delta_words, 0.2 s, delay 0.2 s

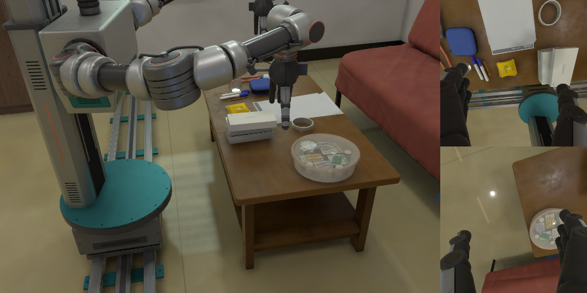R 145 502 962, 0 100 0, 3 0 100, 126, tips 0 -75 145, 23 74 147, 0 74 147, -23 74 147. L 143 479 1544, 0 100 0, -3 0 -100, 126, tips 0 76 145, 23 -74 147, 0 -74 147, -23 -74 147. Base. Camera 1226, -3 54 84, 100 5 0

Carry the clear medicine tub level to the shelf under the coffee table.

R right 0 L right 0 tipaway 0 B491547399
